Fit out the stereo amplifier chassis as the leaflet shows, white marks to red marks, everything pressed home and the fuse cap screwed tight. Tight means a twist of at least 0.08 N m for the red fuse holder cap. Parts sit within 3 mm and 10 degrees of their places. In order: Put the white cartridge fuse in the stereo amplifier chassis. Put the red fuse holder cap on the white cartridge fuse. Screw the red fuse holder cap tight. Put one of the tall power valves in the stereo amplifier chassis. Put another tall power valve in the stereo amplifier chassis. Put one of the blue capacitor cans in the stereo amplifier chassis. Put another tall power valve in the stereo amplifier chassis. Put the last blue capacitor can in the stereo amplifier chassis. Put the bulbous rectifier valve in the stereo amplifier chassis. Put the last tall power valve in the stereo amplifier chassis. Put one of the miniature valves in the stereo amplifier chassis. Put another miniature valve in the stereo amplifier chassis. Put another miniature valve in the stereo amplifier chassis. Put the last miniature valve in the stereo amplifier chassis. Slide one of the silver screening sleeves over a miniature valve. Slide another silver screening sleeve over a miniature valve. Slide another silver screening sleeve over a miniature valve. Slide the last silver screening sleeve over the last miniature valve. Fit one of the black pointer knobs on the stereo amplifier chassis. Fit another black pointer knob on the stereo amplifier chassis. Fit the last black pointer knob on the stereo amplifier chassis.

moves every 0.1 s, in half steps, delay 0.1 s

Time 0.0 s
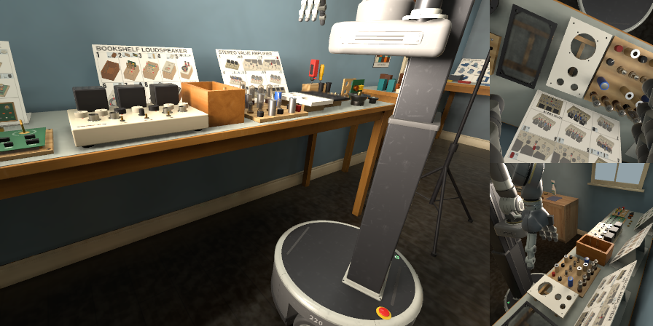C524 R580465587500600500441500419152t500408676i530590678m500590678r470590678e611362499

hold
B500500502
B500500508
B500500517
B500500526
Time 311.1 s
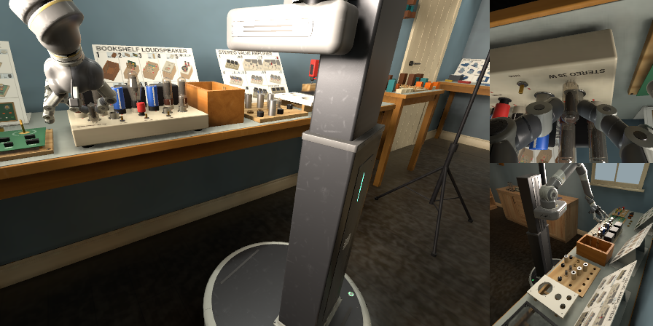C524 R397541424477575562406498467015t500479675i530594676m500517678r470594676e460402392

R502508499r500502499
R500510500i500502499r500502499
R500506500
R500502500
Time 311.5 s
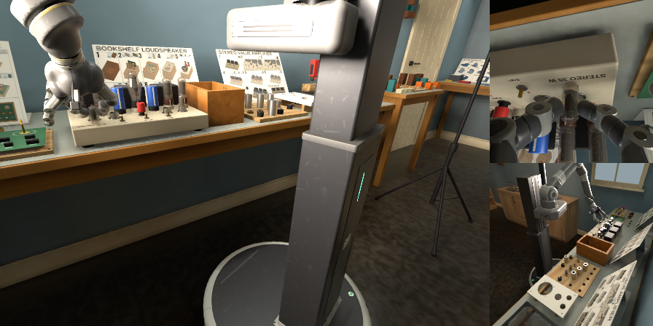C524 R397542424477575562406498466015t500478676i530596675m500517678r470596675e460403391

hold
R500502500
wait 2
Rt500504499m500494498
Rt500501500m500498500
Rt500499500m500501500
Rt500497500m500502500
Rt500496500m500503500
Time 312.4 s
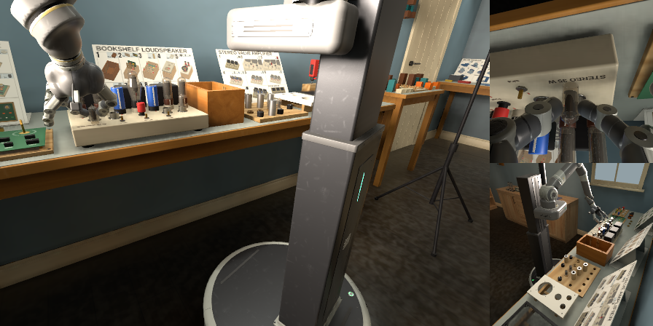C524 R397543424477575562406498466017t500477676i530597675m500518678r470597675e460404391

Rt500495500i500502499m500505500r500502499
Rt500494500i500514492m500508500r500514492
Rt500496500i500520488r500517490
Ri500520488r500516490
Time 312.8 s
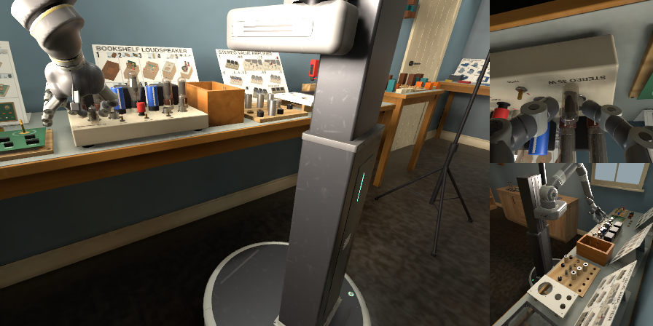C524 R397543424477575562406498466029t500472676i530604671m500524678r470603672e459404391

Ri500515489r500514491
Ri500509493r500511492
Rr500509493
Ri500503497
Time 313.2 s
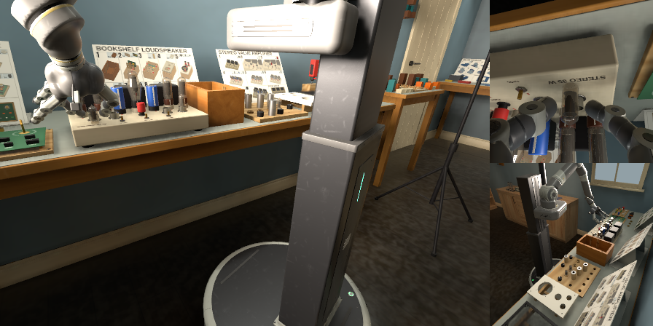C524 R397543424477575562406498466033t500471676i530622659m500527678r470621660e459404391

Rr500504496
R501498502499500498500i500501499r500502498
R501498502492498496500
R499498503485496492500r500503497
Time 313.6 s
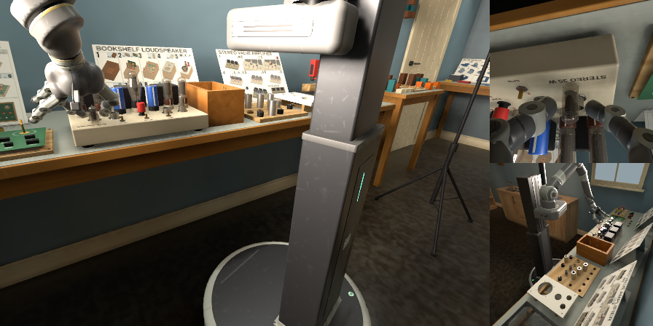C524 R397543424477576561406499466033t500471676i530624657m500527678r470622659e459404391

R500496506477496486500
R499496509469494483500
R499496509465492482500
R499494509465492484500
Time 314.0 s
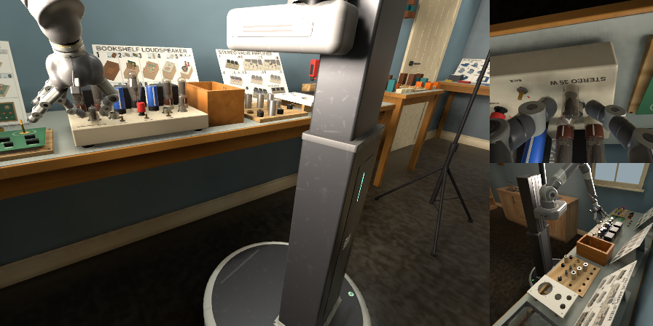C524 R397542425483587545408502462033t500471676i530625657m500527678r470622659e458398404

R497494509465492484500
R497496509465492484500
R497498509463492484500
R499498509464492486500
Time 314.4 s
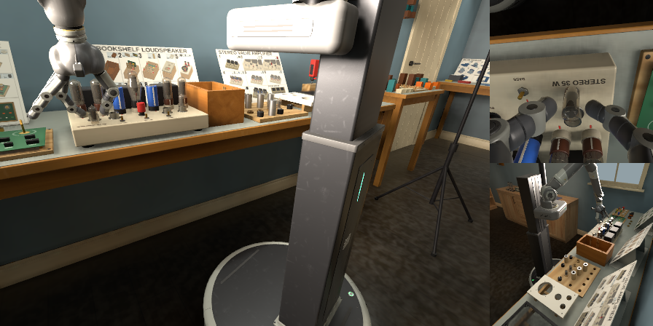C524 R397542426492597522411503455033t500471676i530625657m500527678r470622659e458394427

R499498509467494490500
R498500507474494490500
R499498503484496495500
R500500500493500498500
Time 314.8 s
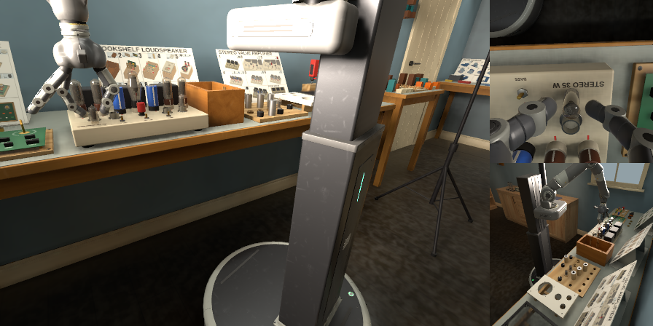C524 R396541427500600501413500450033t500471676i530625657m500527678r470622659e458397447

hold
hold
R500502500t500506500m500495500r500502498
R500504500
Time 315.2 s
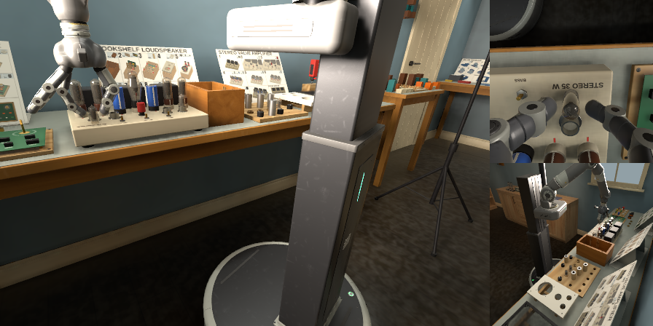C524 R396541427500600500413500451033t500471676i530625657m500527678r470622659e458398450

Rm500495500
Rt500506500m500494500r500503497
R500500500t500505500m500495500
Rt500505500m500494500
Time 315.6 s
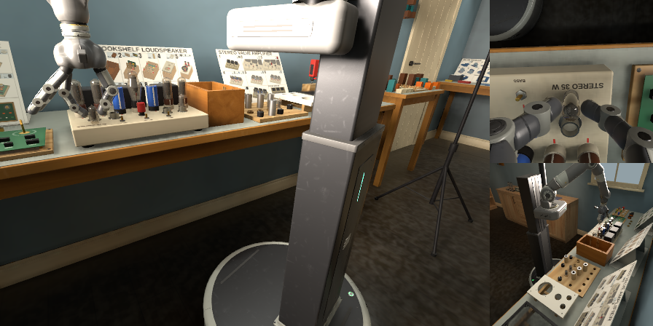C524 R396542427500600500413500451020t500477676i530625657m500520678r470621660e458398450

Rt500503499m500494498
Rt500511496i500495505m500483493r500501499
R500500500t500518492i500493506m500472486r500497503
Rt500521490i500493506m500469484r500493505
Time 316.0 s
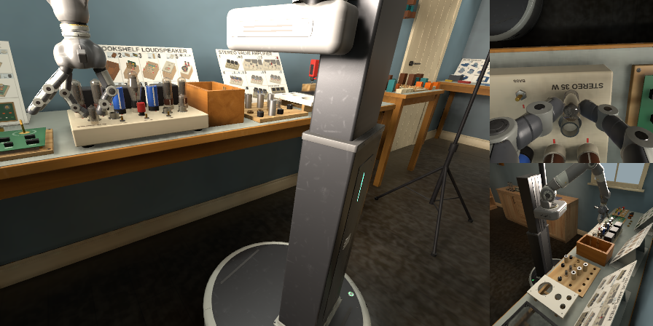C524 R396542427500600500413500451016t500479676i530623659m500518678r470620661e458398450

R500496500t500521491i500492506m500469485r500492506
R500490500i500492506r500492506
R500474500i500492506r500492505
R499462504i500492505r500492505
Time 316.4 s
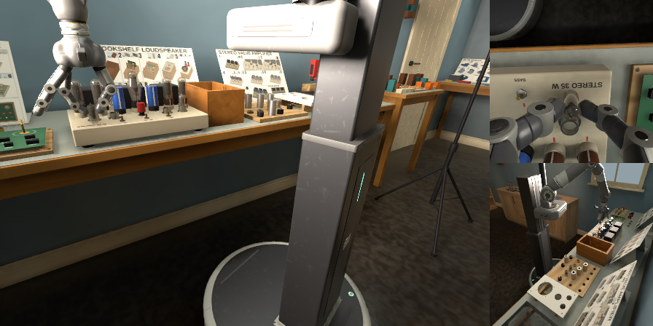C524 R396540427500600500413500451014t500481675i530613666m500518678r470612668e458398450

R490466520i500492505r500495503
R478478536i500492505r500494503
R472492545i500492504
R477502541
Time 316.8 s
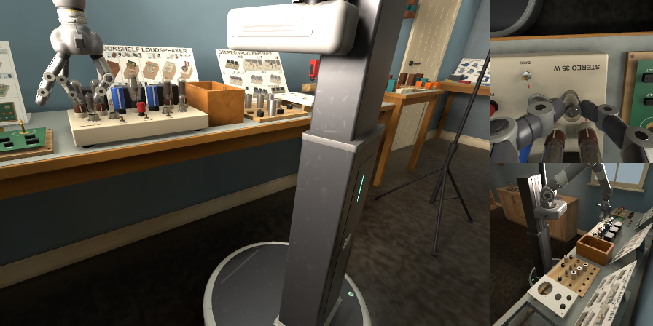C524 R393534432500600500413500451014t500481675i530604672m500518678r470603672e461395452

R487502525i500496502r500495502
Ri500495502r500495502
R500500500
Rr500496502
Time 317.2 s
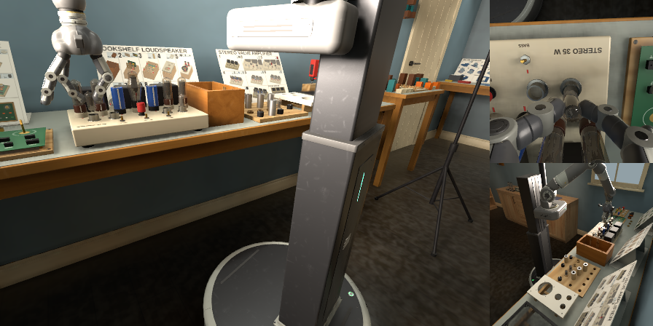C524 R391534437500600500413500451014t500481675i530598675m500518678r470597675e460397454

hold
R503508501497500505500
R503514503495500510500
R503514503494500508500
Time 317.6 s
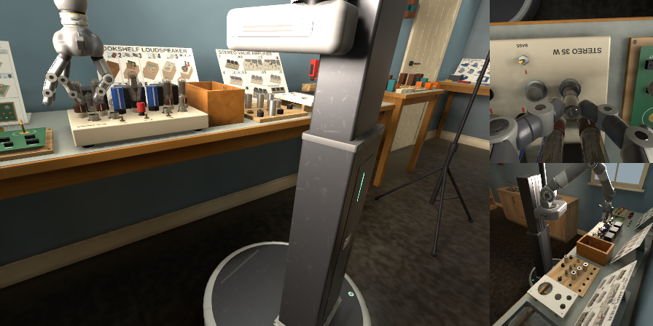C524 R391535437498600498413497451014t500481675i530595676m500518678r470594676e461397455

R503510501
R502510499
R499508498
R498506501
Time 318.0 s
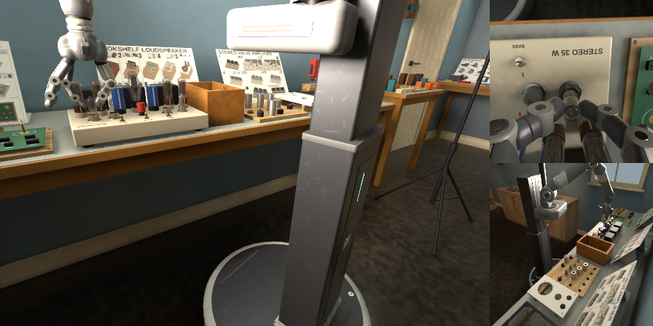C524 R391538437495600496413494451014t500481675i530595676m500518678r470594677e461398457

R500508500
hold
hold
hold
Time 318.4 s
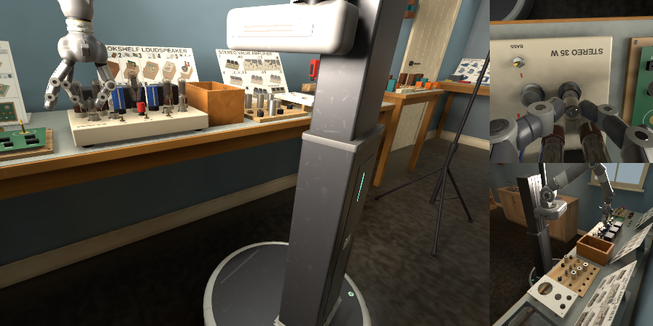C524 R391539437495600496413494451014t500481675i530595676m500518678r470594677e461398457

R500510500
R500518500e494512506
R500522500e491514505
R500526500e490514503
Re490514501
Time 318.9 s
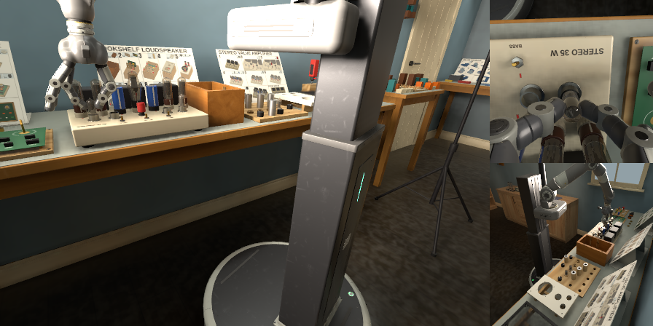C524 R391540437495600497413494451014t500481675i530595676m500518678r470594677e460399457

hold
R500508500
R500502500
R500498500
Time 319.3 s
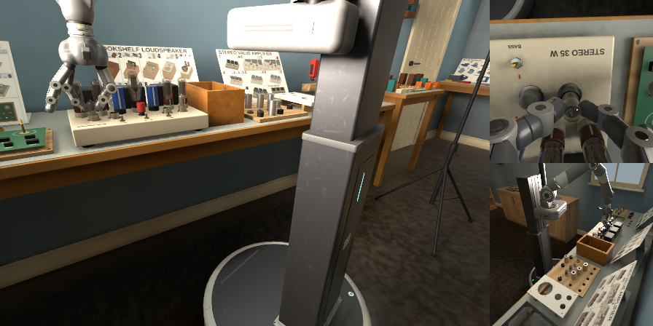C524 R391540437495600497413494451014t500481675i530595676m500518677r470594677e460400458

R500496500
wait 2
R500498500t500510496m500484494
R500500500t500501500m500499500
Rt500498500m500501500
Rt500497500m500503500
R500500500t500497500m500503500
R500494500t500492500i500508496m500508500r500509496
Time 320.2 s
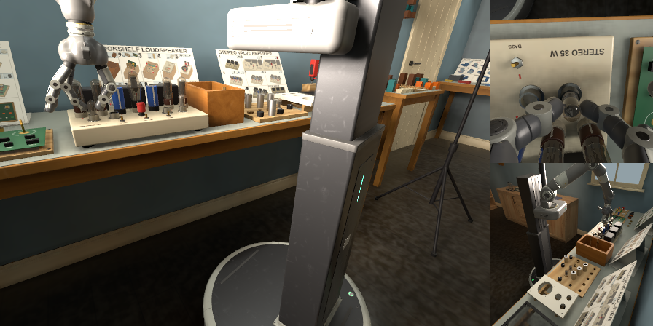C524 R391540437495600496413494451018t500478676i530595676m500520678r470594677e460400458

R503470501t500487500i500516491m500512500r500517491
R503444501t500489500i500517491r500517491
R500418500i500516490r500516489
R500402500i500514490r500513490
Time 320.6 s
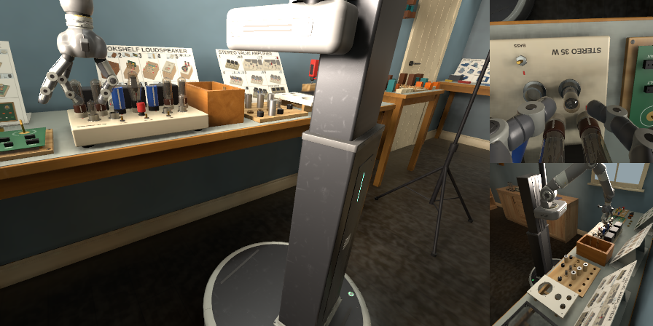C524 R391534437495600496413494451039t500468676i530608669m500530678r470608670e463396457

R500394500i500511491r500510492
R503396503499504498500i500508493r500509493
R516406516499516498500
R534424535499530498500
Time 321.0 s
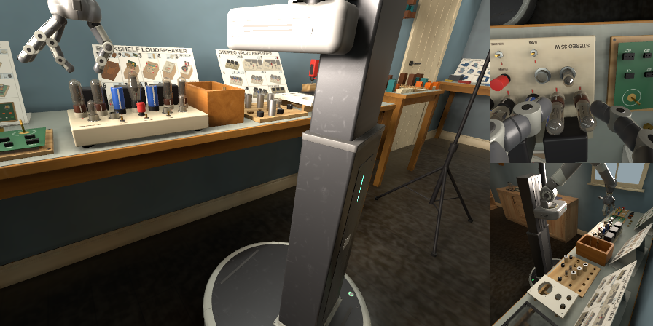C524 R391511437495600496413494452044t500465676i530622659m500533678r470622659e473384456

R556462556497546497500i500501499
R571498570497558497500
R576516574497564497500
R576518572497564497500
